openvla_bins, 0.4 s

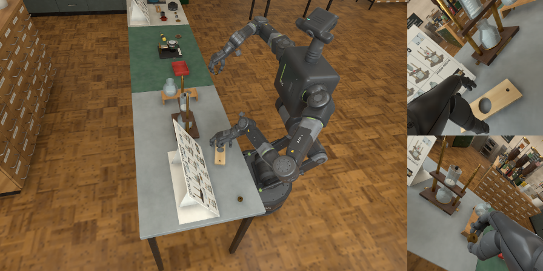R 78 -391 1469, -6 66 75, -98 12 -18, 18, tips 15 30 124, 24 63 125, 6 63 125, -10 43 56, -22 42 51. L 100 53 1346, -6 66 75, 100 9 -1, 87, tips 15 4 125, 24 -98 125, 6 -97 125, -10 -40 66, -22 -40 59. Base. Camera 1101, 6 -65 -76

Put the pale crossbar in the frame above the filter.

128 128 128 128 128 128 9 128 128 128 128 128 128 128 128 128 128 128 128 128 128 128 128 130 131 129 128 128 223 128 127 128 128 130 128 128 130 128 128 128 128 128 128 128 128 128 128
